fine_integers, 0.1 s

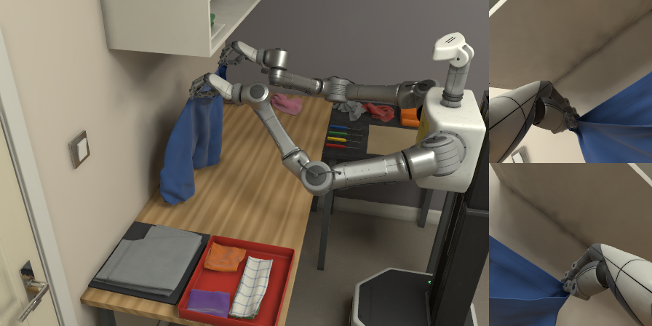R 917 -178 487, 83 -1 -56, 56 0 83, 0, tips 18 45 134, 26 53 135, 4 49 133, -11 49 130. L 922 150 485, 82 -1 -57, -57 0 -82, 0, tips 18 -46 135, 27 -56 136, 8 -54 135, -11 -51 132. Base. Camera 378 1663 1195, 20 -83 -53, -97 -24 0
91690,-17838,48679,16360,16307,8588,0,1770,4534,13394,2618,5286,13534,377,4941,13329,-1095,4948,13043,92197,15036,48519,-16317,16446,-8659,0,1766,-4583,13518,2664,-5596,13629,820,-5412,13493,-1140,-5106,13150,0,0,0

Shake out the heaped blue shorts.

88851,-17886,46959,16370,16340,8564,0,2366,8617,10906,1761,2681,12127,530,4098,12828,-1087,5092,13101,89381,15112,46800,-16366,16495,-8622,0,2447,-9175,10831,1765,-2870,12200,570,-4145,12802,-1137,-5088,13084,-1,-19,-1
